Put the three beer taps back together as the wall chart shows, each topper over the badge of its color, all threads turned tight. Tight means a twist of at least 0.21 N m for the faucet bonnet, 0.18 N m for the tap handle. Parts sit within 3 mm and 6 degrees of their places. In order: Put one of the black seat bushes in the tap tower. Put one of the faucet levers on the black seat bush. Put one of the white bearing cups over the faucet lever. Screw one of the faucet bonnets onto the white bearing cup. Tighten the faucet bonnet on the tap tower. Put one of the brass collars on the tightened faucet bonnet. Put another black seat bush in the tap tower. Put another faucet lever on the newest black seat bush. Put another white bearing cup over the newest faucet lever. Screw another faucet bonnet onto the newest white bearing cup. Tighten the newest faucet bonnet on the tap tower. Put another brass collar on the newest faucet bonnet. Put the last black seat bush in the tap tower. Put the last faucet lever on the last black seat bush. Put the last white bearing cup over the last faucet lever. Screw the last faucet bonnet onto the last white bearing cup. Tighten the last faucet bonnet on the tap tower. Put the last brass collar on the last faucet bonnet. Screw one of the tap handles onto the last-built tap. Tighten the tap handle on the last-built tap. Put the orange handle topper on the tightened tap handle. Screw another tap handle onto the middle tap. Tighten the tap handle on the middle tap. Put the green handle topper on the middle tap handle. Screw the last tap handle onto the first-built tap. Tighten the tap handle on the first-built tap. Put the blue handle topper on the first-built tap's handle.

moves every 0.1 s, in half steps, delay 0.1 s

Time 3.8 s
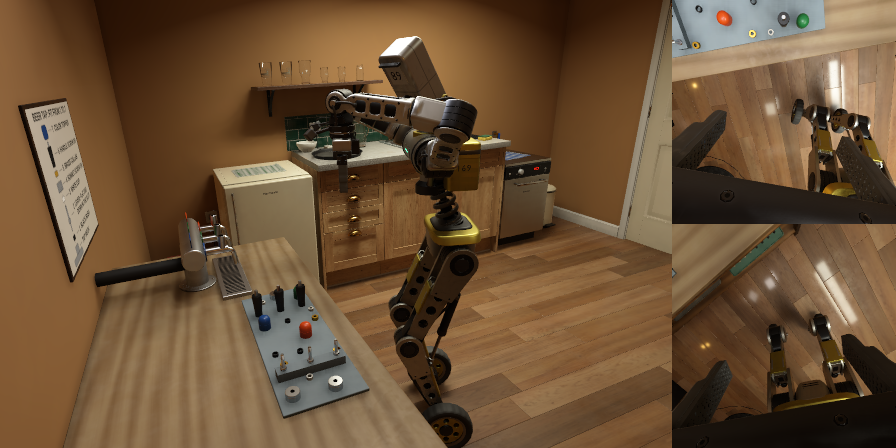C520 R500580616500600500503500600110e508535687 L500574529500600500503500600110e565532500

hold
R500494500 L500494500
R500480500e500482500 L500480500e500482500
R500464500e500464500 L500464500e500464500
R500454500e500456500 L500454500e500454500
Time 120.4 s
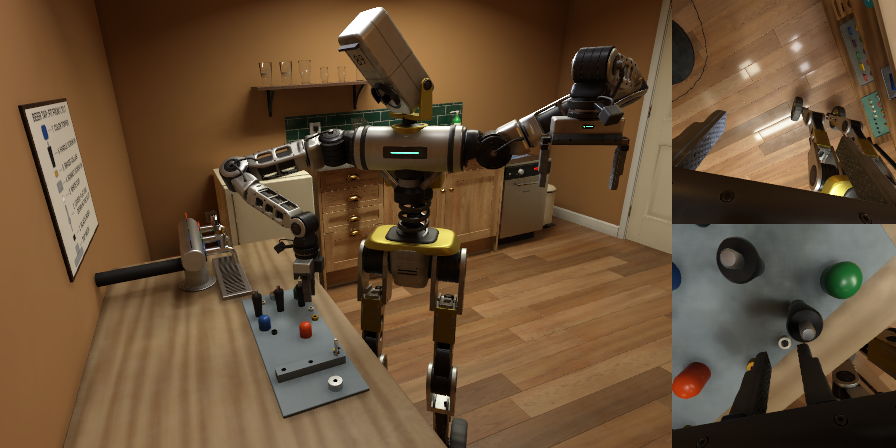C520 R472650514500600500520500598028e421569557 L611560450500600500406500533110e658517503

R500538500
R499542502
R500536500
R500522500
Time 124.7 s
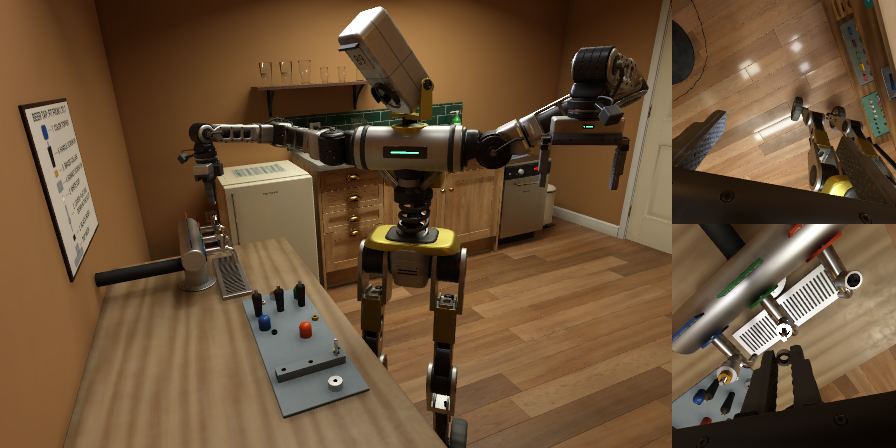C520 R395595575500600500506500600014e447550623 L611560450500600500406500533110e659517503

hold
hold
R500514500
R500528500
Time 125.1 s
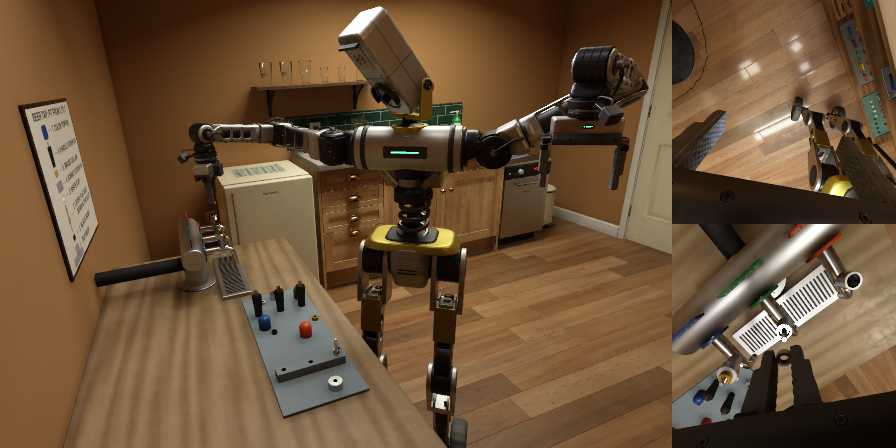C520 R395595575500600500506500600014e447550623 L611560450500600500406500533110e659517503

R500536500
R500538500
R500532500
R500524500
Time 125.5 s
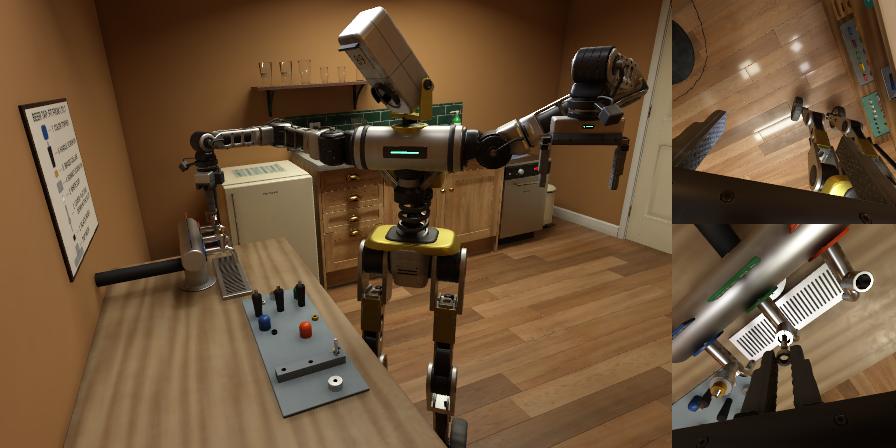C520 R395603575500600500506500600014e448550624 L611560450500600500406500533110e659517503

R500514500
hold
hold
hold
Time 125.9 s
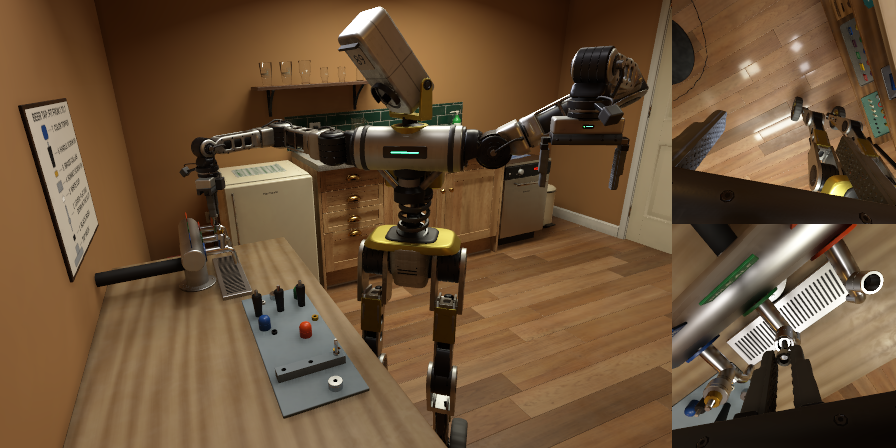C520 R395606575500600500506500600014e448550624 L611560450500600500406500533110e659517503

R502516501
R502530501e498512499
R500534500
R500530500
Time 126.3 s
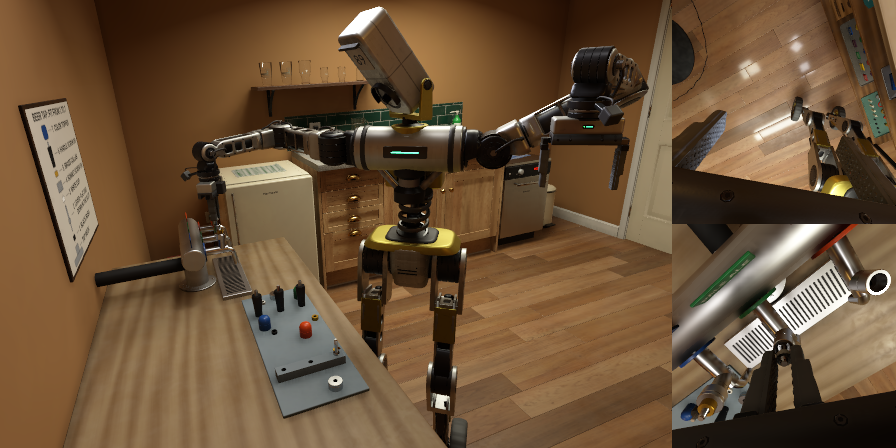C520 R395611575500600500506500600014e448552624 L611560450500600500406500533110e659517503

R500518500
hold
hold
hold
R500500500500500500511
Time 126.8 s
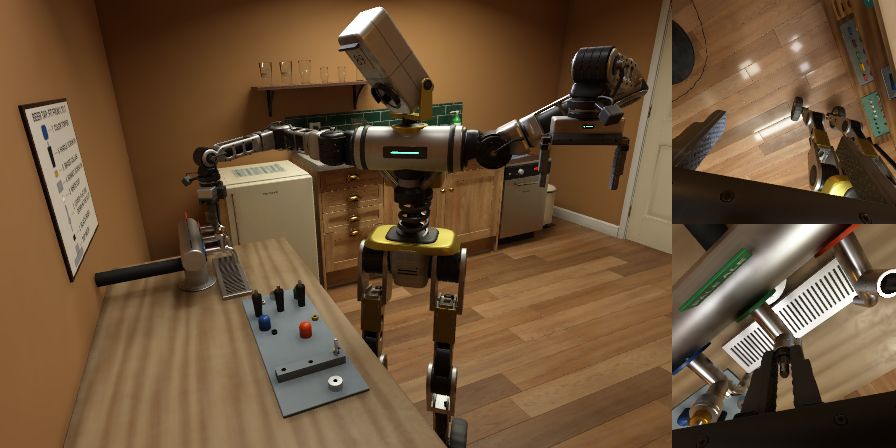C520 R395613575500600500506500600014e448552624 L611560450500600500406500533110e659517503

hold
hold
hold
hold
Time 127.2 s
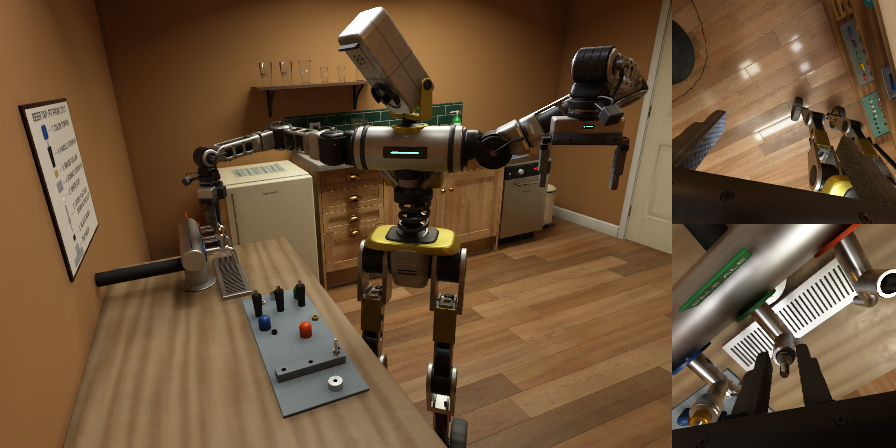C520 R395613575500600500506500600025e448552624 L611560450500600500406500533110e659517503

hold
hold
hold
hold
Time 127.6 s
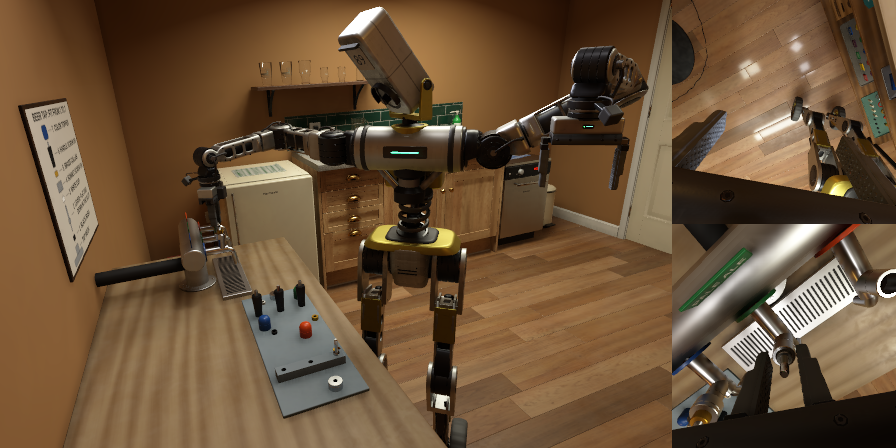C520 R395613575500600500506500600025e448552624 L611560450500600500406500533110e659517503

hold
hold
hold
hold
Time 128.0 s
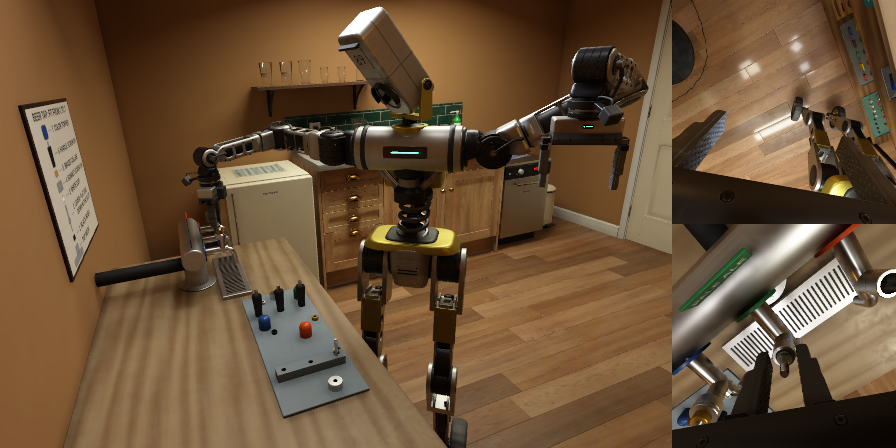C520 R395613575500600500506500600025e448552624 L611560450500600500406500533110e659517503

R500484500500496500500
R501464498500490500500
R512440488500486500500
R528428473500488500503e502492501
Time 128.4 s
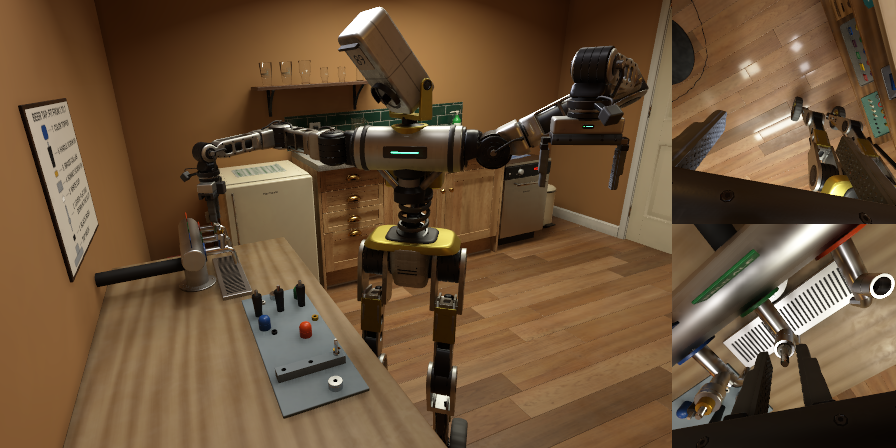C520 R396606574500600500499500600025e448551624 L611560450500600500406500533110e659517503

R552450445500488500500e494502495
R576484419500488500505
R585508405500486500500
R585520403501486498500
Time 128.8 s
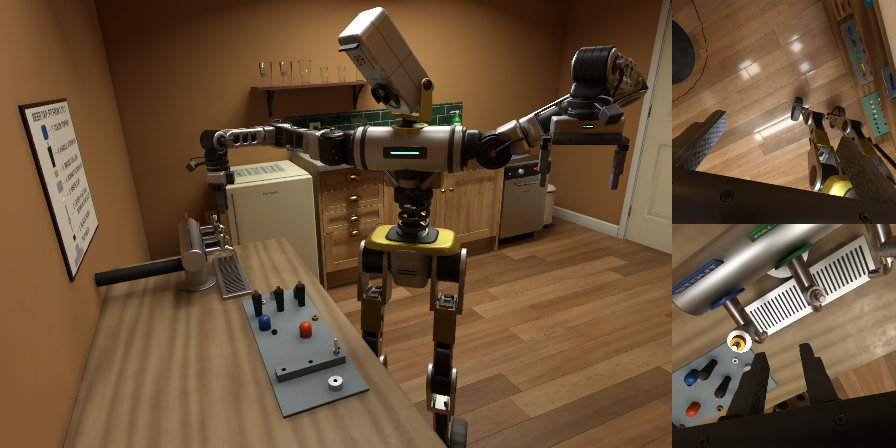C520 R411600558499600500490500599031e445550621 L611560450500600500406500533110e658517503

R582526401499488497500e452506455
R580532401498488499504e445512443
R578534400498488499500
R576536401500488500503
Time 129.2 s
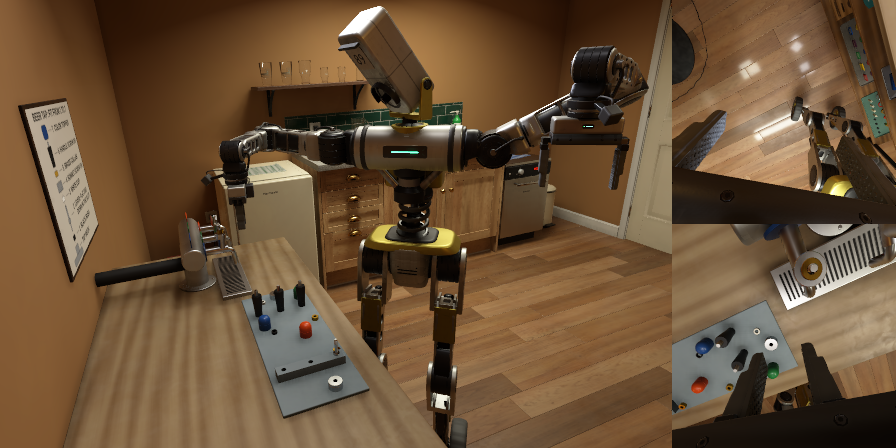C520 R428606537500600500480500598035e433551609 L611560450500600500406500533110e659517503

R574536400500488500500
R574538400498486499500
R572540399498486499500
R570540398498488499504
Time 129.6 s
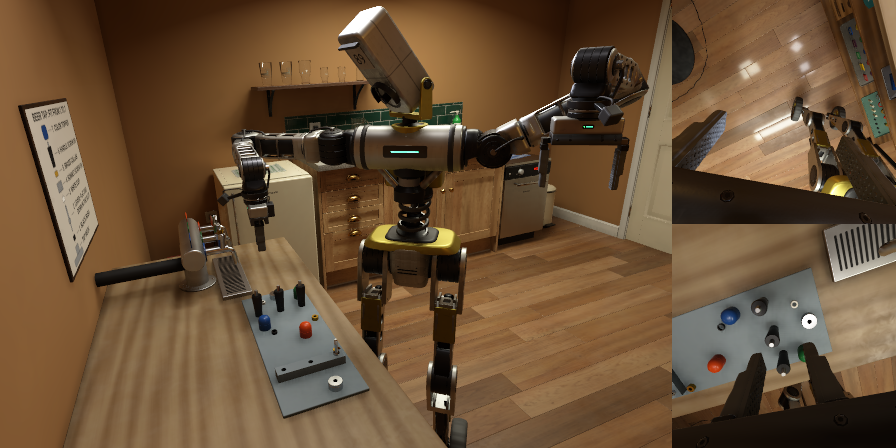C520 R445615515500600500470500596038e421555582 L611560450500600500406500533110e659517503

R568540397498488499500
R566540396500488500500
R565540396500486500500
R565542396498486499500
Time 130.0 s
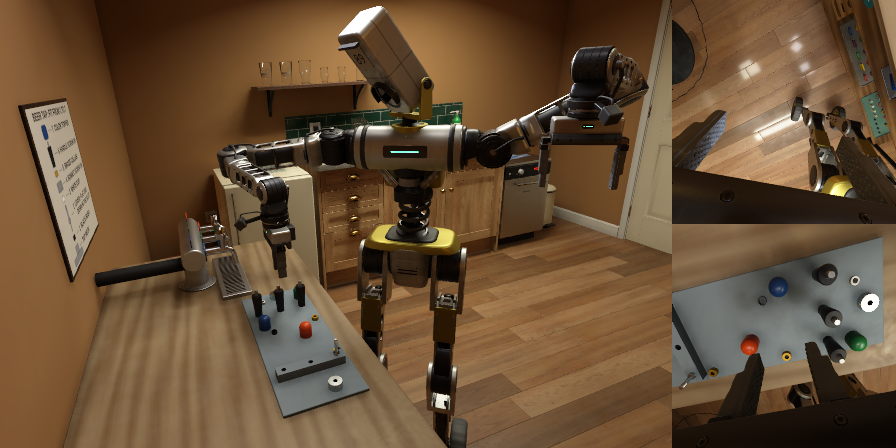C520 R460624492500600501462499592042e421562552 L611560450500600500406500533110e659517503

R563542395498488499500e536524382
R559542393498488499500
R558542390498486499500
R557544392498486499500
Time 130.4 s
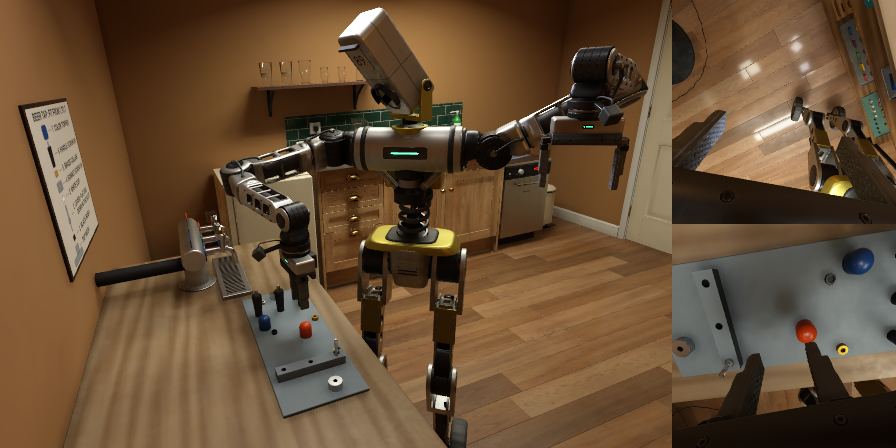C520 R474634468500600500453500588042e432568526 L611560450500600500406500533110e658517503

R554542390500488500500
R551542391499488502500
R546540398497486501500
R538534410498486499500
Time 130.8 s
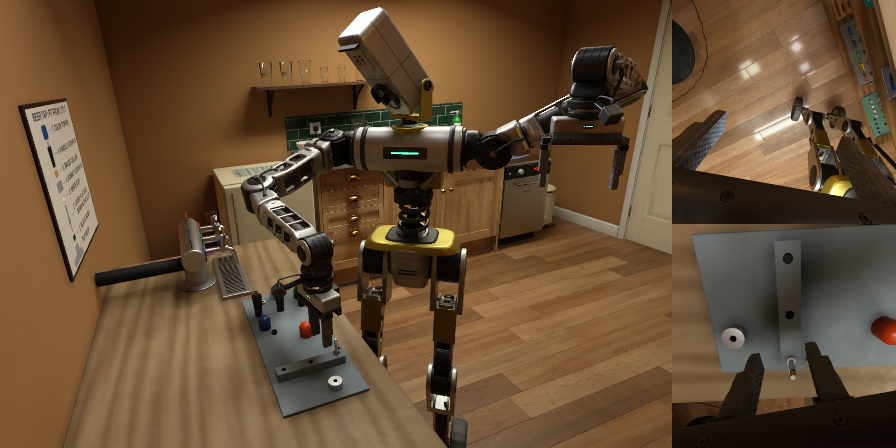C520 R486643445500600501445499583042e452573507 L611560450500600500406500533110e658517503

R524524434498486499500
R512514459497488501500
R503506479497492501500
hold
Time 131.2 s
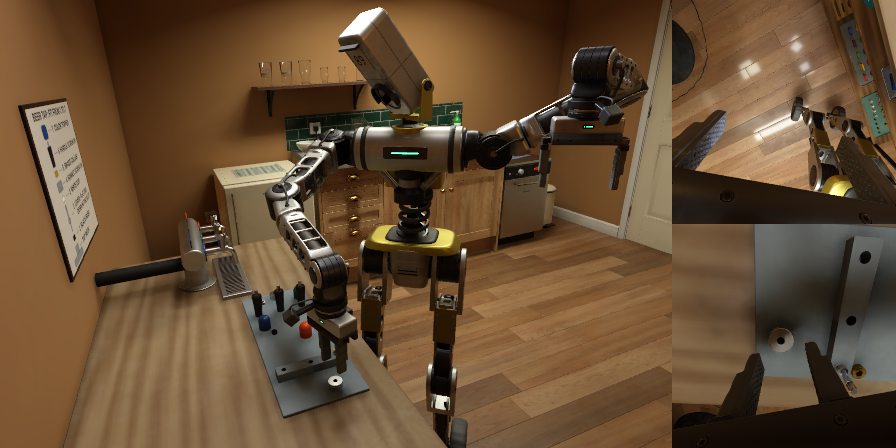C520 R490647435500600500438500578042e464575500 L611560450500600500406500533110e658517503

hold
hold
hold
R498516499
R498532499
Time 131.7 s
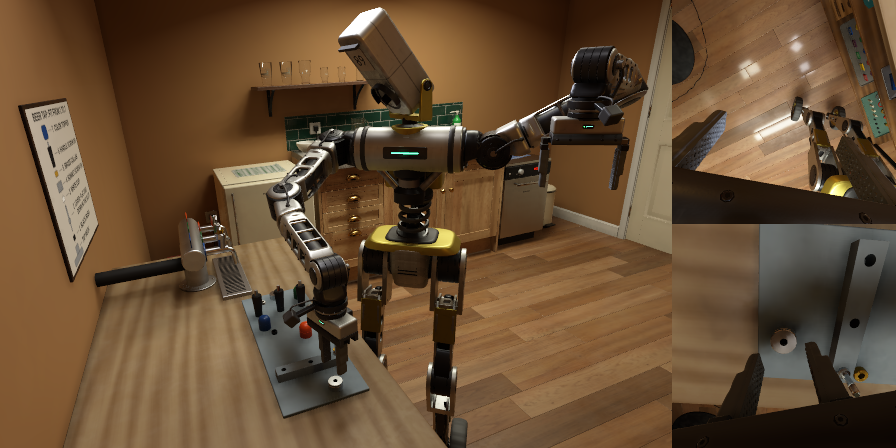C520 R490648435500600500438500578042e464576500 L611560450500600500406500533110e658517503

R500542500
R501544498
R500540500
R501530498
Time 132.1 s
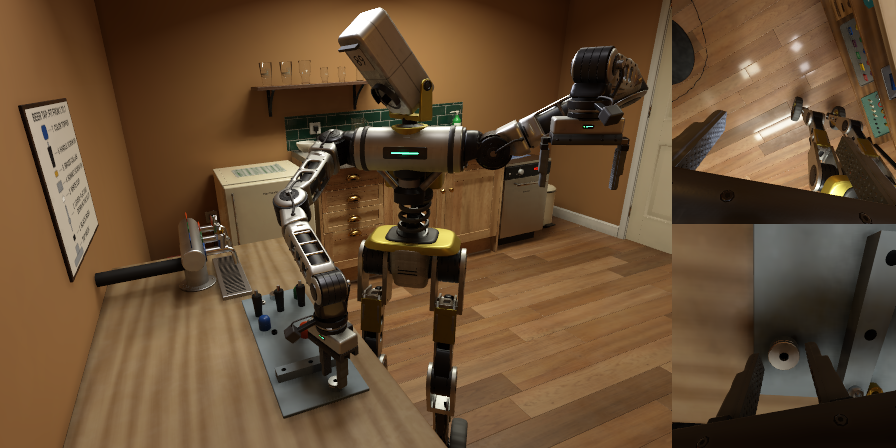C520 R490657435500600500438500578042e468580500 L611560450500600500406500533110e658517503

R500516500
R500504500
hold
hold
R500500500500500500460
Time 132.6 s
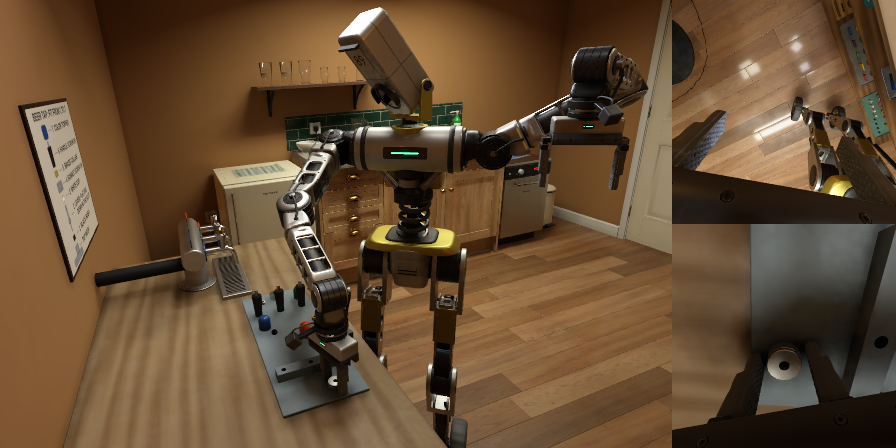C520 R490659435500600500438500578042e469581500 L611560450500600500406500533110e658517503

R500500500500500500460
R500500500500500500462
hold
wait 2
R498486504500504500500
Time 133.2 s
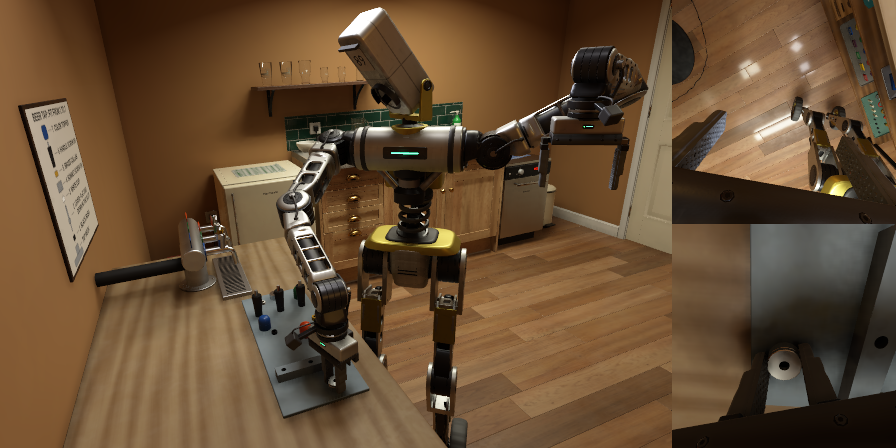C520 R490659435500600500438500578030e469581500 L611560450500600500406500533110e658517503

R492470512500506500500
R473450534500506500500
R457438557501506498500
R443434575501508498500
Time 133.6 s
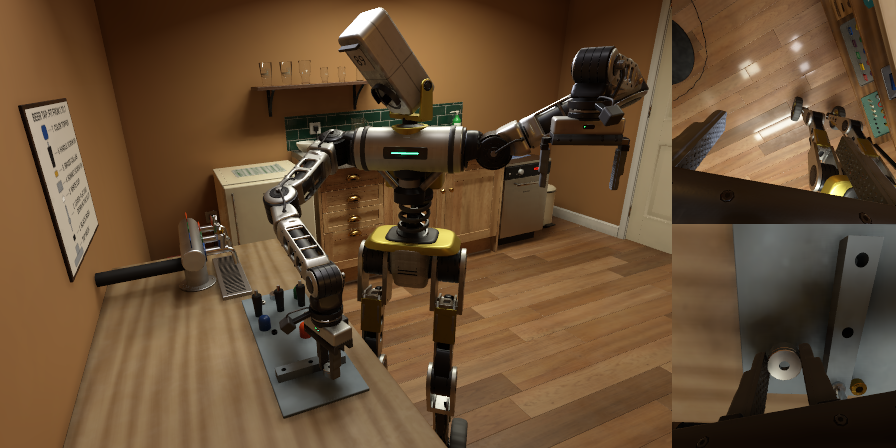C520 R485650442500600499441500581030e455576506 L611560450500600500406500533110e658517503

R435434587503508499500
R432436592503506499500
R432440594502506501500
R431442596502508501500
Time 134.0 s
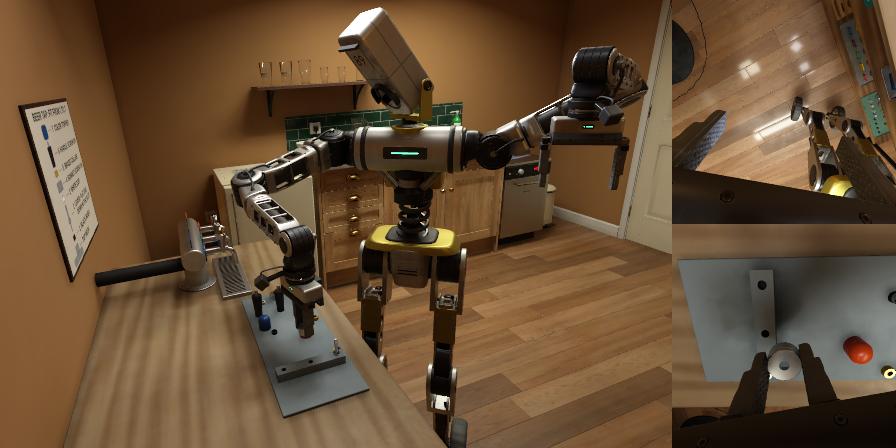C520 R470636461500600499446500584030e434568523 L611560450500600500406500533110e658517503

R428444597501508498500
R428448597501506498500
R427450598502506501500
R427450598502506501500
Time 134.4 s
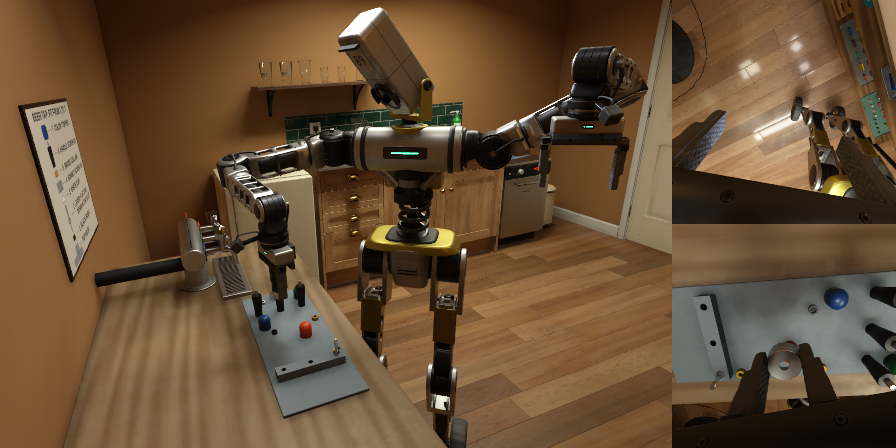C520 R454624482500600499450501587030e422562547 L611560450500600500406500533110e658517503

R427452598503506499500
R425454597503506499500
R424456599502506501500
R427458598500508500500
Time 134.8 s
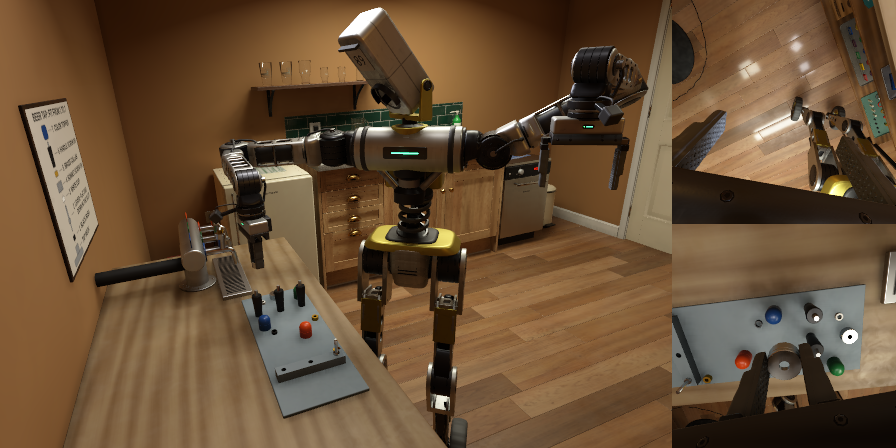C520 R438614504500600500454500589030e420556574 L611560450500600500406500533110e658517503

R426458600500508500500
R426460600500506500500
R426462600503506499500
R425464597503506499500
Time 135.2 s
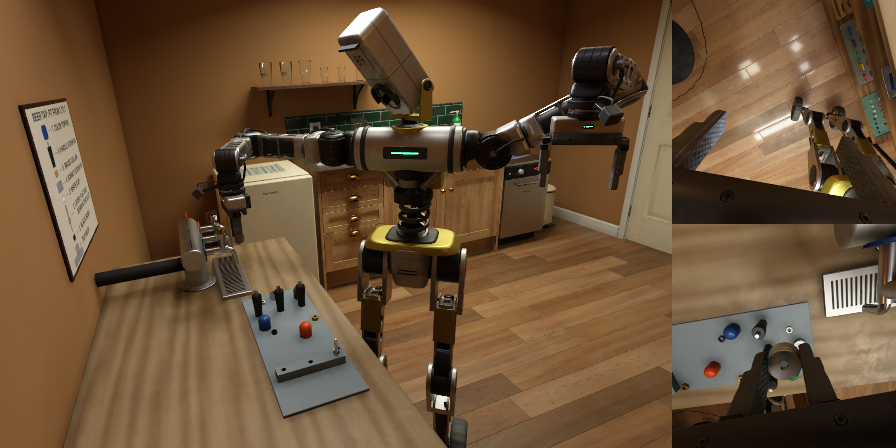C520 R421605526500600500459501591030e427552598 L611560450500600500406500533110e658517503

R424466599502506501500e540500570
R424468599502508501500e540506561
R424470599500508500500
R432474594500506500500
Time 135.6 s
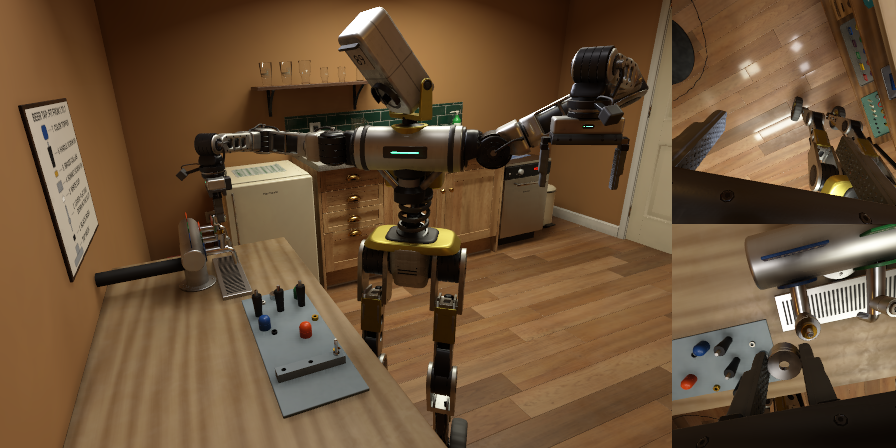C520 R404597548501600500464501593030e436552612 L611560450500600500406500533110e659517503

R439478582501506503500
R456486557501506503500
R473492534502506501500
R489496515
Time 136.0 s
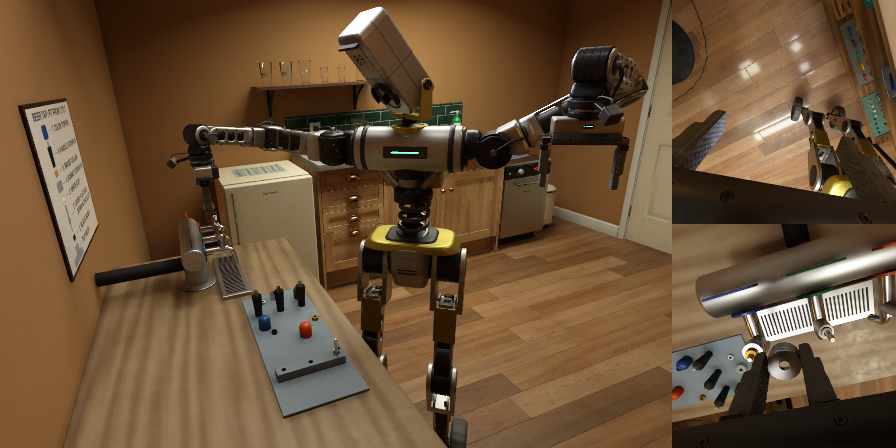C520 R394594561500600500469500595030e440551616 L611560450500600500406500533110e659517503

R496498503
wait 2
B500500499
B500500490
B500500475
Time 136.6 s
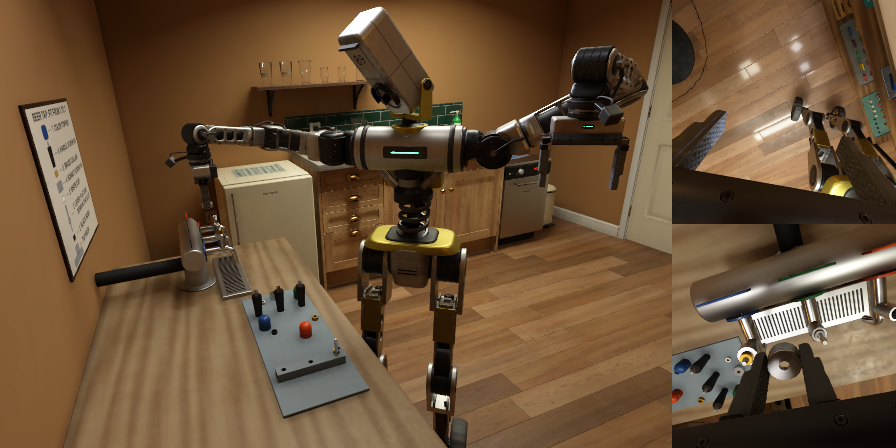C520 R394594562500600500469500595030e440551617 L611560450500600500406500533110e658517502

R499500502 L498500499 B500500467
B500500472
R500500500500502500500
L502500501
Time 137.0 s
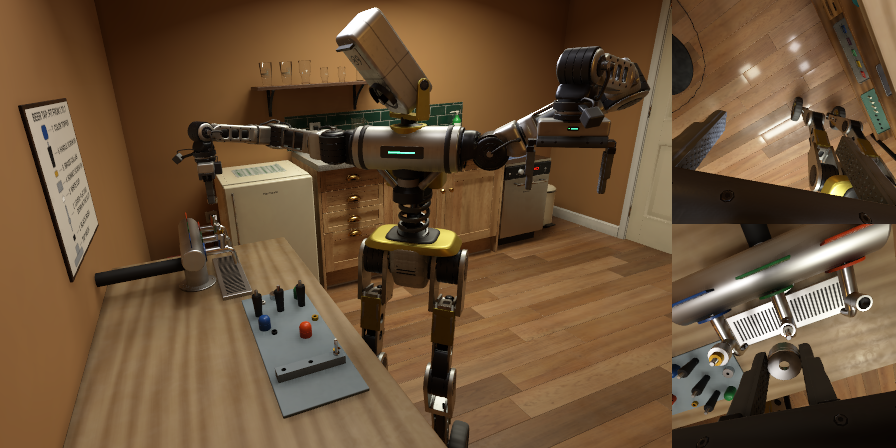C520 R395594576500600500477500597030e445551626 L601560445500600500409500541110e653517494

hold
hold
L500500500
hold
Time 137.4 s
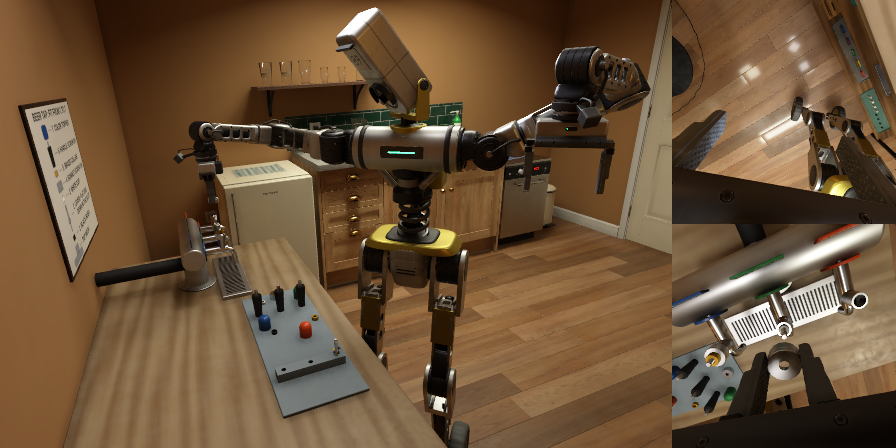C520 R395594575500600500478500598030e445551625 L602560445500600500409500541110e653517494

hold
R500508500
R500518500
R500528500
R499532502
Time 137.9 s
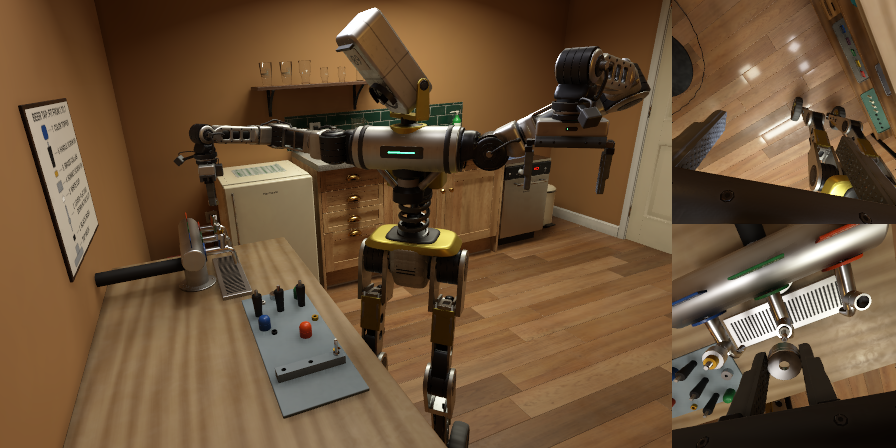C520 R395597575500600500478500598030e445551626 L602560445500600500409500541110e653517494

R497536501
R498538499
R498536499
R500532500
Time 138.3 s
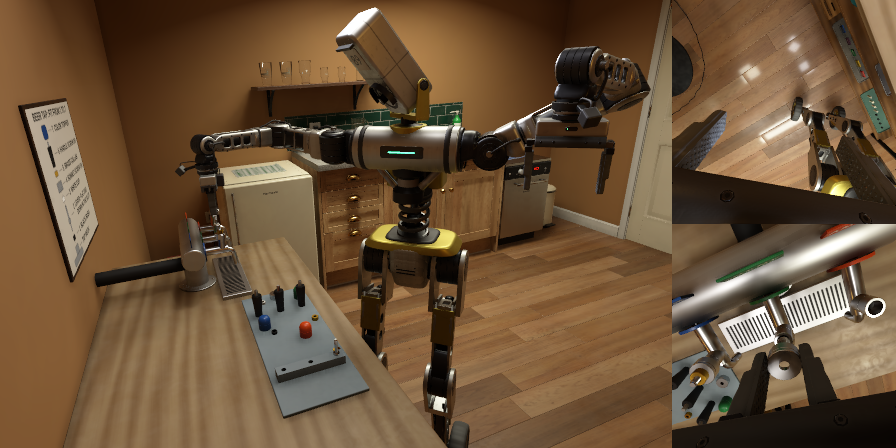C520 R394606575500600500478500597030e445551626 L602560445500600500409500541110e653517494

R500524500
R500516500
R500508500
hold
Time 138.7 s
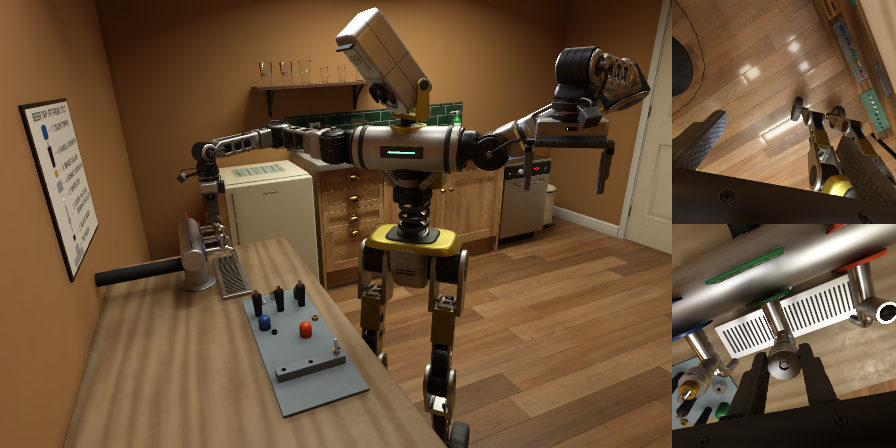C520 R394610575500600500478500598030e445551626 L602560445500600500409500541110e653517494

hold
R501510498e498510499
R501518498e500506500
R500520500e500500500
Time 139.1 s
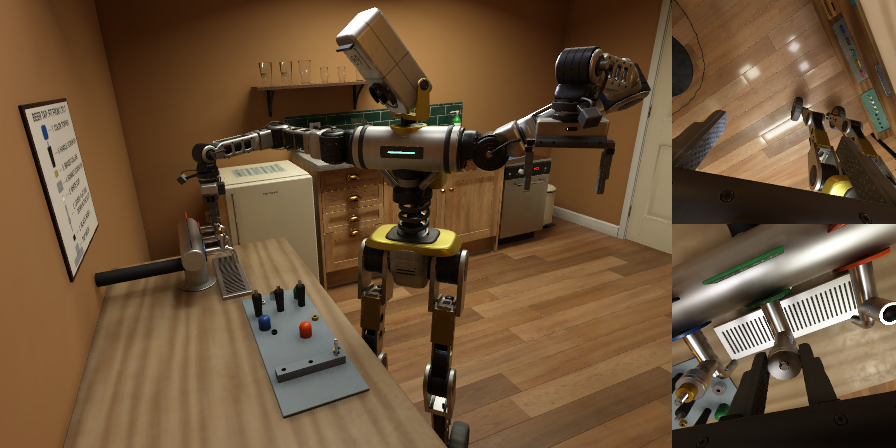C520 R394612575500600500478500598030e445552626 L602560445500600500409500541110e653517494

R502516501e500500500
R500510500e500500500
Re498504499
hold
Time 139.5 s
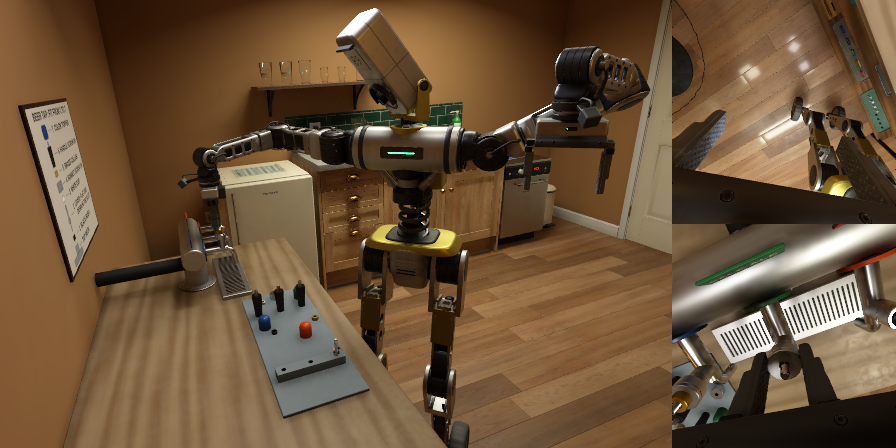C520 R394614575500600500478500598030e445552626 L602559445500600500409500541110e653517494

hold
R502502501500550500500
R502502501500598500500
R502502501500616500500e500500500
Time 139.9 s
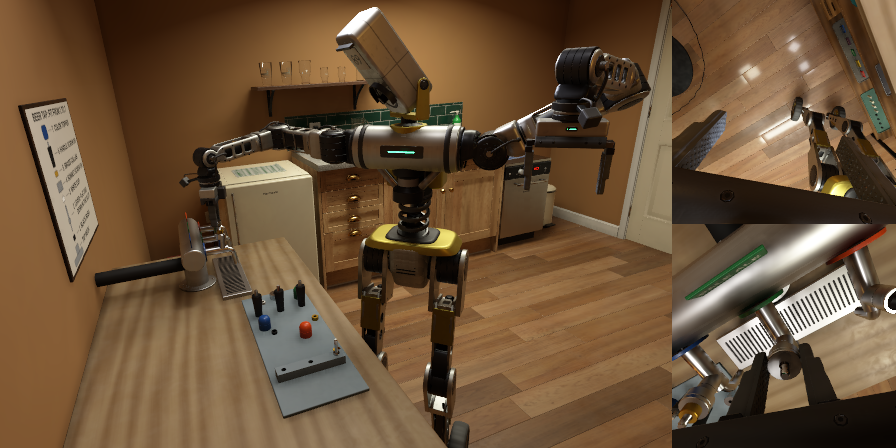C520 R394614575500600500514500599030e445552626 L602560445500600500409500541110e654517494

R502502501500618500500
R502502501500620500500e500502500
R502502501500620500500
R501502498500618500500e498504499
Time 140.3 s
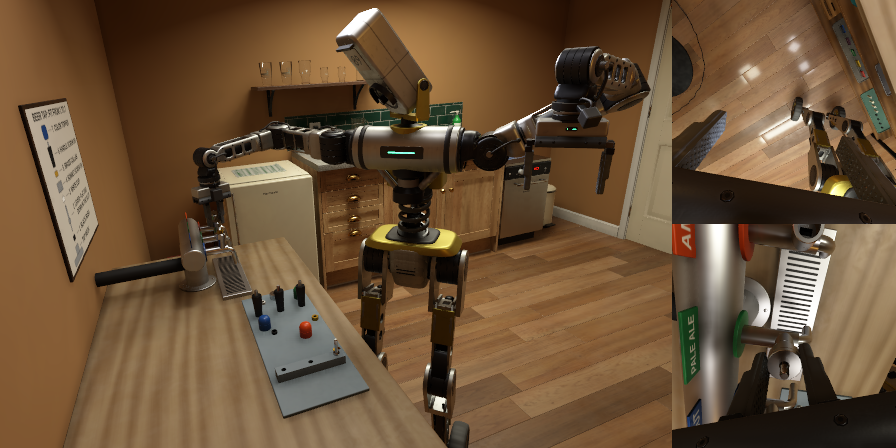C520 R395614575500600500586500551030e446552626 L602560445500600500409500541110e653517494

R501502498500618500500
R501502498500620500500
R501502498500620500500e500498500
R501502498500618500500
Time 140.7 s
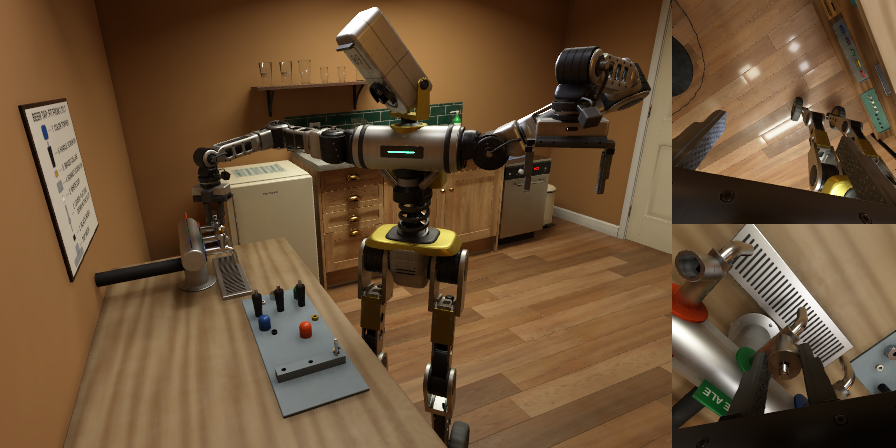C520 R395614575500600500594500465030e446552626 L602560445500600500409500541110e654517494

R501502498500618500500e500500500
R499502497500618500500
R499502497500620500500e498504499
R499502497500620500500
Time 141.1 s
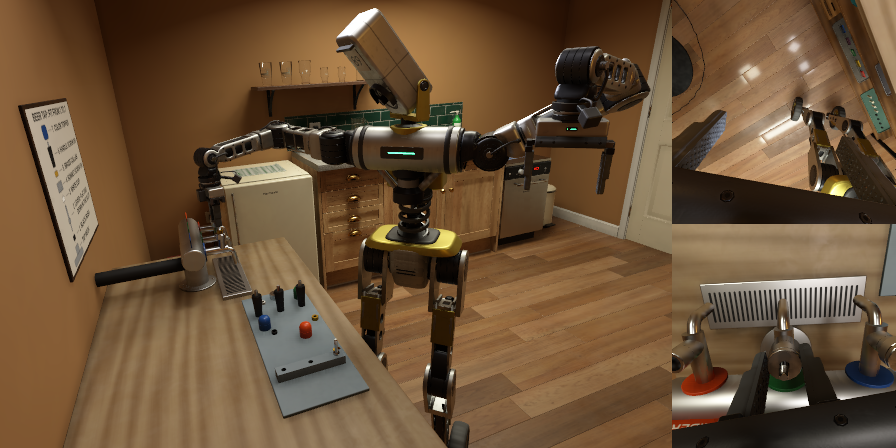C520 R395614575500600500532500405030e446552626 L602559445500600500409500541110e653517494

R498502499500618500500e500500500
R498502499500618500500
R498502499500618500500e500500500
R498502499502618501500
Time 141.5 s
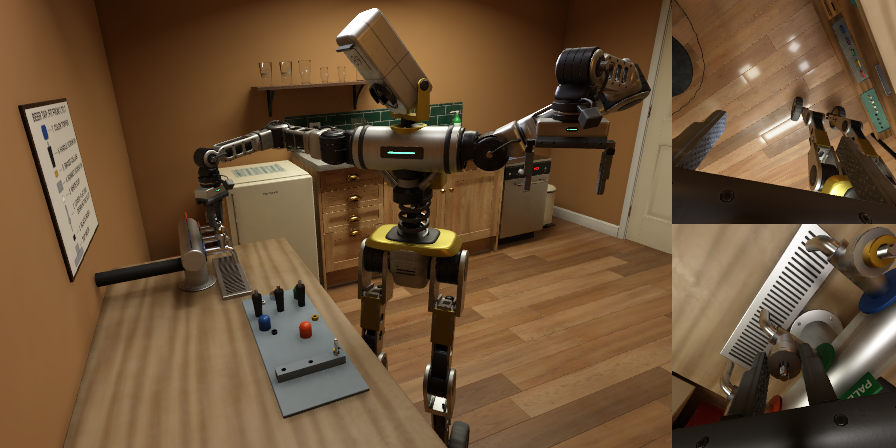C520 R395614575500600500446500416030e446551626 L602560445500600500409500541110e653517494

R498502499500618500500e498504499
R497502501500618500500
R497502501500618500500
R497502501500618500500e500500500
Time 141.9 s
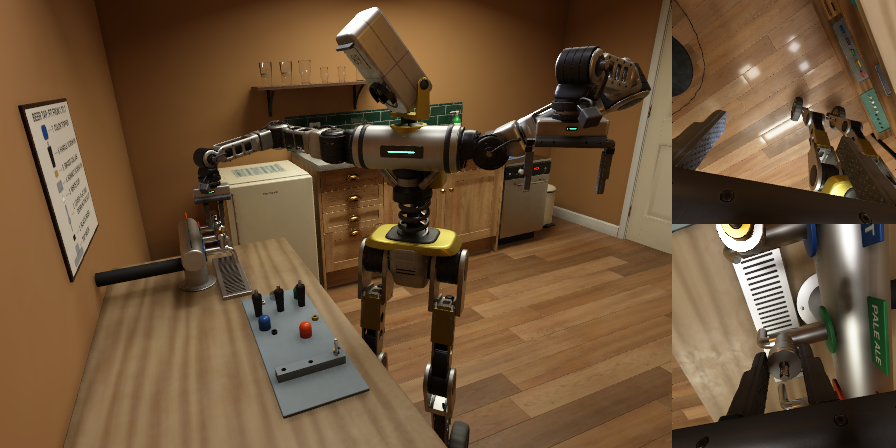C520 R395614575500600500401500490030e445551626 L602560445500600500409500541110e654517494

R499502502500610500500
R499502502500568500500
R499502502500524500500
hold
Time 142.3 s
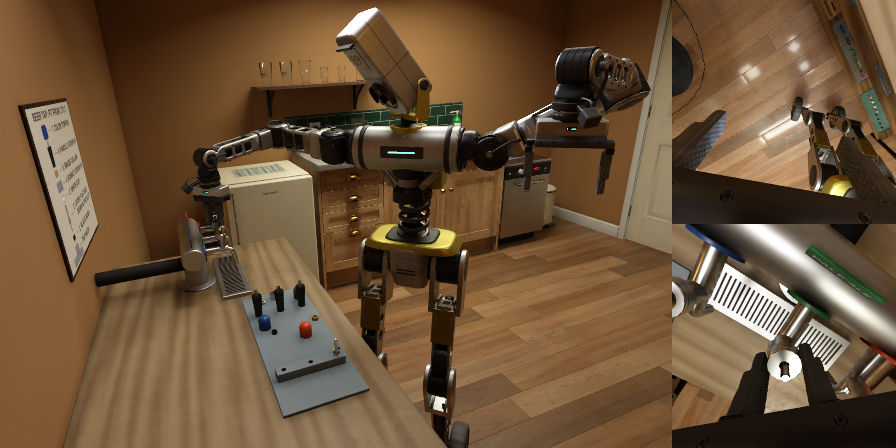C520 R395614575500600500409500541030e445551626 L602560445500600500409500541110e653517494

hold
R499502502500500500510
R499502502500500500508
R500500500
